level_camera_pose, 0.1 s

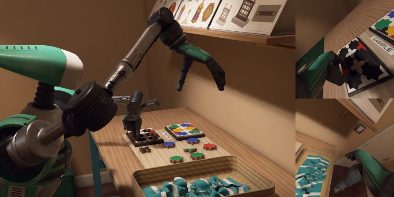R 135 248 1185, 0 100 0, 100 0 -7, 96, tips 15 -12 123, 21 106 124, 4 106 125, -13 107 122, -28 104 102. L -89 597 1821, 0 100 0, 28 0 -96, 14, tips 16 -26 124, 16 -65 126, 7 -45 64, -10 -42 57, -22 -41 52. Base. Camera 636, -1 23 97, 100 6 0
R534562546500600500600500493096t500500500i500500500m500500500r500500500l500500500 L478649705500600500528500404014t500500500i500500500m500500500r500500500l500500500 B500500500

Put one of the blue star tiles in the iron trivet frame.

L477645705500600500528500404018t499502500i499496500m500501506r500500503l501502504
